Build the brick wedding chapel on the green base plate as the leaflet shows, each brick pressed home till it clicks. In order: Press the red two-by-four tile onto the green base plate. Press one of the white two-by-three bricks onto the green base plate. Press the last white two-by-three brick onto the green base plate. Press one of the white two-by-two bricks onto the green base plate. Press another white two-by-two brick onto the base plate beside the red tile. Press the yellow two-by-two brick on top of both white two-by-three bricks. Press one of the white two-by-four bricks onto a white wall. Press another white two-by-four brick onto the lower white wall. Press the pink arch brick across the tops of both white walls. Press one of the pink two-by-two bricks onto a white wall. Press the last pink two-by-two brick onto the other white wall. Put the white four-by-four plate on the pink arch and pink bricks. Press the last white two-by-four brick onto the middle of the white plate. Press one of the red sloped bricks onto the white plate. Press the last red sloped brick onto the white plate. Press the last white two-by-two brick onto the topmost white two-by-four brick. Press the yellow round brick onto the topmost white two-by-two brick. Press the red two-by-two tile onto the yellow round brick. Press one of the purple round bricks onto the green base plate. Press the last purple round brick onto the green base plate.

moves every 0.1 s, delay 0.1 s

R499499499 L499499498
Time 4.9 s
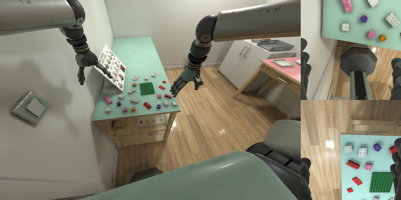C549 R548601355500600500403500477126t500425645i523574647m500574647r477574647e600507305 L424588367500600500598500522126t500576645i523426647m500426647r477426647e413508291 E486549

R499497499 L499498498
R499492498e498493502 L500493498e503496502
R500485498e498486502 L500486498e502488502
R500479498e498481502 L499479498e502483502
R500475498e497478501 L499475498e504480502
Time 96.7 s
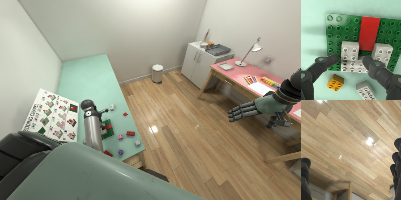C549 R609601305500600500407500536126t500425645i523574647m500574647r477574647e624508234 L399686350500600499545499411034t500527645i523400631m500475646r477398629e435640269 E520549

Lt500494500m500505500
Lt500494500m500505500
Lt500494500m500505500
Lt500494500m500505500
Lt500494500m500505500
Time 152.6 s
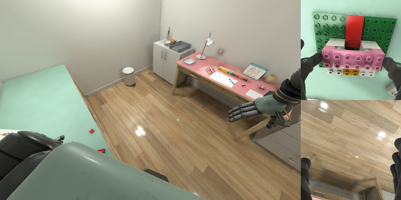C549 R609601305500600500407500536126t500425645i523574647m500574647r477574647e624508235 L349684295499600501566501425094t500560644i523422645m500448646r477415642e432640264 E520549

L499486499i500486492m500490500r500490493
L500486499t500503500i500486492m500494500r500489492
L500491499t500500499i500487491m500498500r500490492
Lt500498500i500489492r500492493
Li500493494
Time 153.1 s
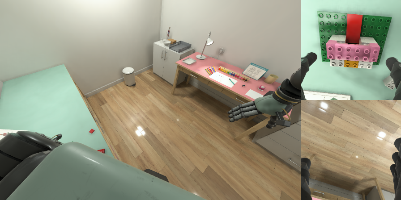C549 R609601305500600500407500536126t500425645i523574647m500574647r477574647e624508235 L348678295499600501566501425111t500567645i523405635m500438647r477403634e431640265 E520549

Lt500497500r500497497
L500499497t500499500m500501500
L500495487t500496500i500498498m500505500
L501492474t500493500i500497497m500508500
L502490462t500490500m500510500
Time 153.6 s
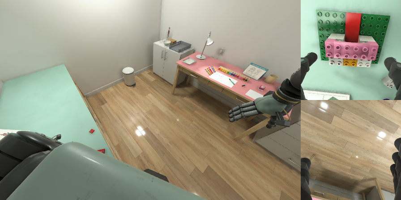C549 R609601305500600500407500536126t500425645i523574647m500574647r477574647e624508235 L348677293499600501566501425106t500564645i523401632m500440647r477398629e431640265 E520549

L503491455t500490500m500511500
L502493453499501500500t500492500m500511500
L502497452t500494500m500512500
L502501452t500494500m500511500
L502504451t500493500m500505500
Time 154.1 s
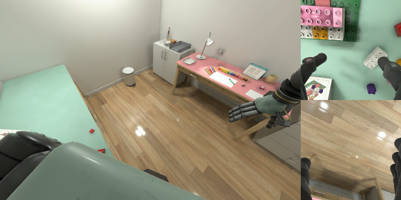C549 R609601305500600500407500536126t500425645i523574647m500574647r477574647e624508235 L349673270499600501565501424079t500552645i523401632m500455647r477398629e435640263 E520549

L501507452t500491500m500504500
L501511453499501500500t500491500
L501514454t500502500
L502516455t500496499i500498498m500513498r500501501
L502519457t500499500i500496497m500501500r500499500
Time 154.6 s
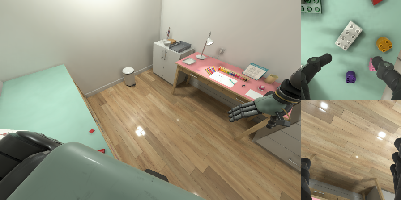C549 R609601305500600500407500536126t500425645i523574647m500574647r477574647e624508235 L350678244499600500564500423063t500544645i523401632m500462647r477398629e435641260 E520549

L502521459500501500500t500496499m500498500
L501519465t500499500m500496501
L501515473t500496500m500497500r500501501
L500508485499500500500
L500503495
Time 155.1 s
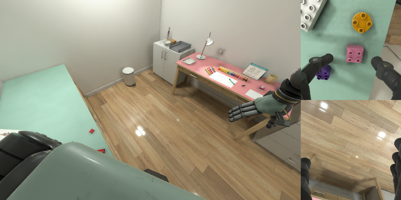C549 R609601305500600500407500536126t500425645i523574647m500574647r477574647e624508235 L350688224500600500564501423060t500542645i523398629m500464647r477397629e433640257 E520549

hold
hold
L499507499t500498500m500502500
L498514498t500495500m500505500
L499514498t500492500m500509500
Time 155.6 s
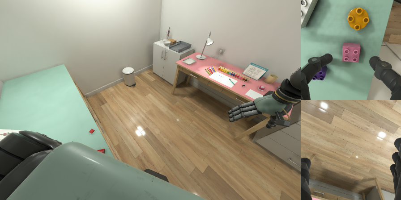C549 R609601305500600500407500536126t500425645i523574647m500574647r477574647e624508235 L350690223500600500564500423058t500539645i523397629m500463647r477397629e433640256 E520549

L500511499t500489500m500511500
Lt500488500m500512500
L500502500t500488500m500512500
Lt500497499m500504499
Lt500489497i500503503m500515495r500502502
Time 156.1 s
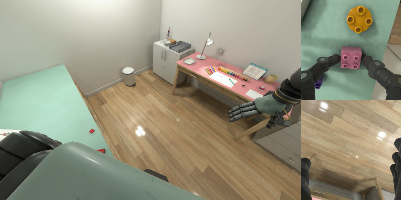C549 R609601305500600500407500536126t500425645i523574647m500574647r477574647e624508235 L350695223500600499564500423031t500526645i523397629m500478647r477397629e434640255 E520549

Lt500481493i500506505m500528488r500505504
Lt500474489i500506505m500536482r500507506
Li500506505m500534482r500506505
L499499499t500475489i500506505m500535482r500506505
L499494499i500506505r500506505
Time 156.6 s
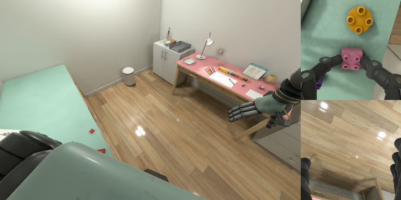C549 R609601305500600500407500536126t500425645i523574647m500574647r477574647e624508235 L350695223500600500564500423025t500523644i523403634m500480646r477403634e434640255 E520549

L500488499i500506504r500506504
L500483499
L499480499t500476490i500503502r500503502
L500487499501500499500i500504503r500505503
hold
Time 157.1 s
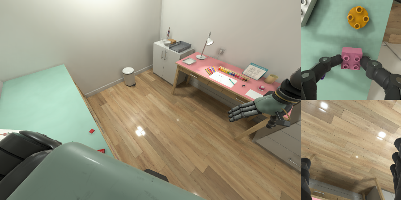C549 R609601305500600500407500536126t500425645i523574647m500574647r477574647e624508235 L350688223499600499564500423025t500523644i523411640m500480646r477411640e433640256 E520549

L499499500i500502501r500503502
Li500499499r500502501
Li500495496r500493495
L500500499i500494496r500490493
Lr500488492
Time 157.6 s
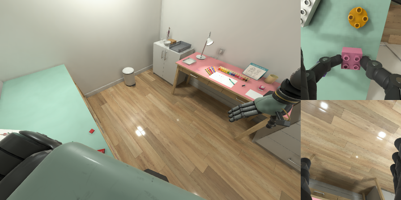C549 R609601305500600500407500536126t500425645i523574647m500574647r477574647e624508235 L350687223500600500564500423025t500523644i523416643m500480646r477414642e432640256 E520549

Li500494496r500488491
Lr500491492
Li500494496
Lr500495495
Li500495496r500495495
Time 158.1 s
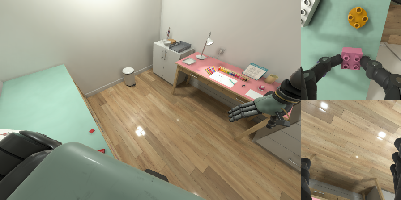C549 R609601305500600500407500536126t500425645i523574647m500574647r477574647e624508235 L350687223500600500564500423025t500523644i523411640m500480646r477400632e432640256 E520549

hold
hold
L499495513
L498490528
L497488541500499500500
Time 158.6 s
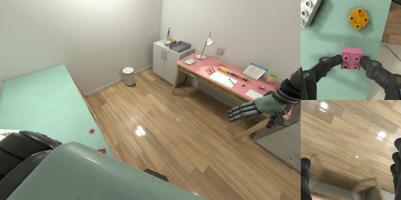C549 R609601306500600500407500536126t500425645i523574647m500574647r477574647e624508235 L350686225500600500564500423025t500523644i523411640m500480646r477399631e432640257 E520549

L497487548
L498487550500499500500e506500510
L497488550
L496490551501499500500
L496492553
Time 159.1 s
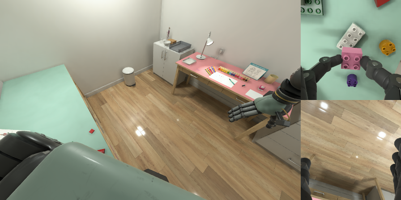C549 R609601305500600500407500536126t500425645i523574647m500574647r477574647e624508235 L349679251500600499565500424025t500523644i523411640m500480646r477399631e436641261 E520549

L497494553500499501500
L497495550
L498497543501499500500
L498499532
L499500517
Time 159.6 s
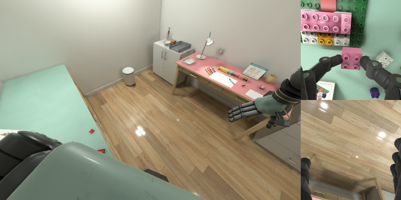C549 R609601305500600500407500536126t500425645i523574647m500574647r477574647e624508235 L348676279499600499566500425025t500523644i523411640m500480646r477399631e434640262 E520549

L499499505
hold
hold
L500500499
hold
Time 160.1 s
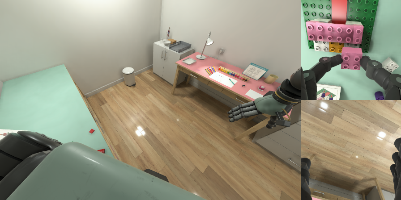C549 R609601305500600500407500536126t500425645i523574647m500574647r477574647e624508235 L348676283499600500566501425025t500523644i523411640m500480646r477399631e433640263 E520549

hold
L500501499
L501504498501500500500
L501511498
L500517500
L500515500
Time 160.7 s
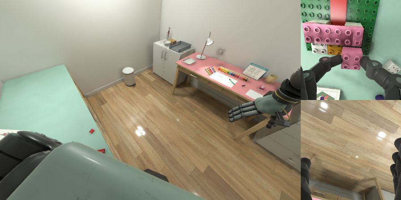C549 R609601305500600500407500536126t500425645i523574647m500574647r477574647e624508235 L348680283499600501566501425025t500523644i523411640m500480646r477399631e434640263 E520549

L501510499
L500505499
hold
hold
hold
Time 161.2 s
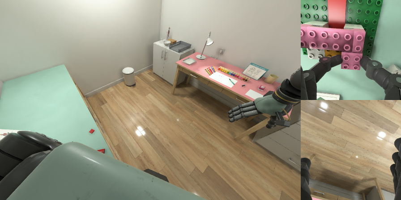C549 R609601305500600500407500536126t500425645i523574647m500574647r477574647e623508235 L348683284499600501566501425025t500523644i523411640m500480646r477399631e434640262 E520549

L500504500
L500508501
L501511501
L501512501501500500500
L501512501501500499500
hold
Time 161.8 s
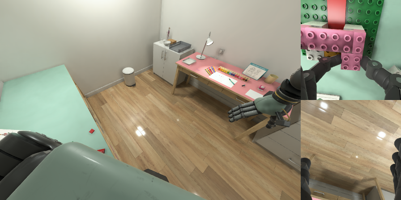C549 R609601305500600500407500536126t500425645i523574647m500574647r477574647e623508236 L348685284498600501566502425024t500522644i523411640m500480645r477399631e434640263 E520549

L500508501
L500505500
L499503500499500500500
L499502499
hold
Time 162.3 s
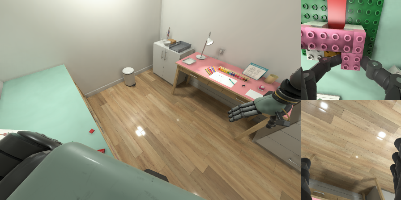C549 R609601305500600500407500536126t500425645i523574647m500574647r477574647e623508235 L348684284498600501566502425025t500523644i523411640m500480645r477399631e435640262 E520549

hold
Lt500488496i500497498m500519493r500497498
L499501500t500501500i500499500m500501500r500499500
Lm500500501
L500500499m500499500r500501501
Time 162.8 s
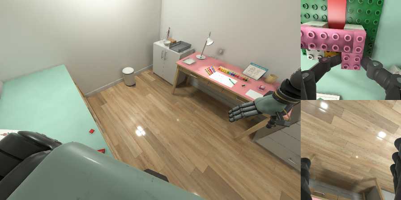C549 R609601305500600500407500536126t500425645i523574647m500574647r477574647e623508235 L348684284498600501566502425027t500524644i523411640m500479646r477398629e435640262 E520549

L500499499t500500499i500501501
L499497499t500501500i500502501m500500499
L499494499t500505500i500501500m500496499
L500489499t500507501i500493495m500492500r500499499
L500482499i500488491
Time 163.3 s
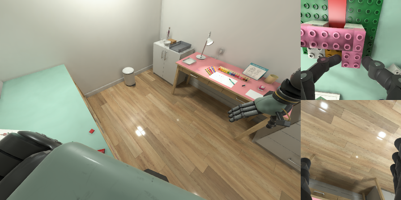C549 R609601305500600500407500536126t500425645i523574647m500574647r477574647e624508235 L348683283499600501566501425033t500527644i523412640m500476646r477399631e435640262 E520549

L500478499t500503501i500488491m500496501
L500484500
Li500495496r500498498
hold
hold
L493498512500502500500t500503500m500496500r500497497
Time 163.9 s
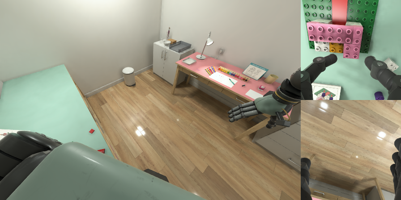C549 R609601305500600500407500536126t500425645i523574647m500574647r477574647e624508235 L348676284498600501566502425043t500531645i523398630m500470647r477400631e434640263 E520549

L486496527501504502500t500507500m500493500
L486496540502506506500m500493500
L490498548504507509500
L499500551506508511500
L508502551508508513500
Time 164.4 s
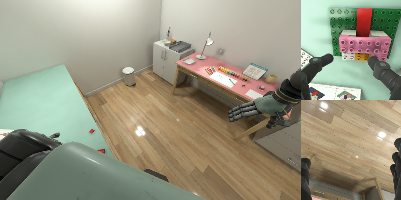C549 R609601305500600500407500536126t500425645i523574647m500574647r477574647e624508235 L343674300491600504560508420055t500537645i523398630m500464647r477400631e429639266 E520549

L518504548510508514500
L524506545511508514500
L531508542512507512500
L536509538512507509500
L542510534510508506500
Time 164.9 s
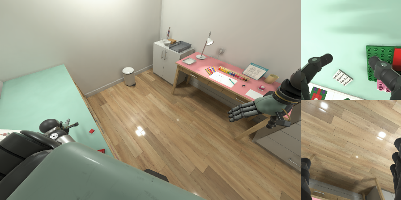C549 R609601305500600500407500536126t500425645i523574647m500574647r477574647e624508235 L353677327470593523543535417057t500538645i523398630m500463647r477400631e439641258 E520549

L544510528507508502500
L547509523503507498500
L549509519500507495500
L550508513496507493500
L552507508492507491500
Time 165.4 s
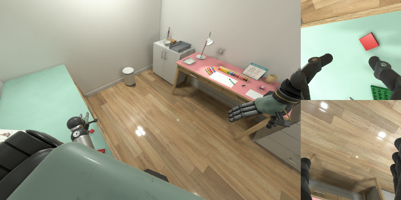C549 R609601305500600500407500536126t500425645i523574647m500574647r477574647e624508235 L378682342473589536531543415057t500538645i523398630m500463647r477400631e446641249 E520549

L552506501488507490500
L552505496486507490500
L550503490486506491500
L549502484486505492500
L549501478487505493500
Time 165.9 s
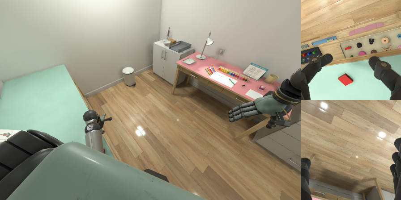C549 R609601305500600500407500536126t500425645i523574647m500574647r477574647e624508235 L407686341491598518525519405057t500538645i523398630m500463647r477400631e445641248 E520549

L545499474489505495500e508498488
L537499475493505497500
L527499478496504498500
L514499487
L504499496
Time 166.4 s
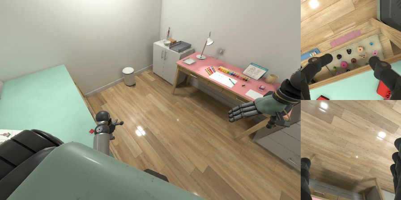C549 R609601305500600500407500536126t500425645i523574647m500574647r477574647e623508235 L429686329499600502517502401057t500538645i523398630m500463647r477400631e447639240 E520549

hold
hold
L499500499
hold
B497502504
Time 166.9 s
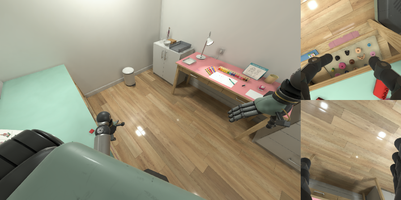C549 R609601305500600500407500536126t500425645i523574647m500574647r477574647e623508235 L431686327500600501517501401057t500538645i523398630m500463647r477400631e447639239 E520549

B489508518
B478516535
B467523550
B461528559
B460529561
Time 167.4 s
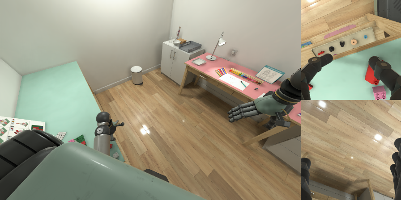C549 R608602305499600500407499536126t500425645i523574647m500574647r477574647e621507233 L429686327499600501517501401057t500538645i523398630m500463647r477400631e445639238 E520549

B465525554
B472519543
B483511526
hold
hold
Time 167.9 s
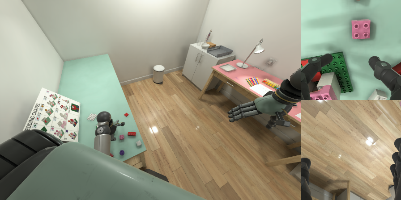C549 R610601306501600500407501536126t500425645i523574647m500574647r477574647e626508236 L432686328500600501517501401057t500538645i523398630m500463647r477400631e450639240 E520549

hold
hold
hold
hold
hold
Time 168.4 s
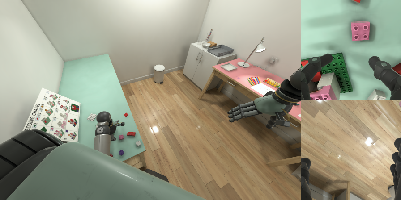C549 R609601305500600500407500536126t500425645i523574647m500574647r477574647e623508234 L430686327499600501517501401057t500538645i523398630m500463647r477400631e447639239 E520549

hold
hold
hold
L510503499500496500500
L521506498500492500500
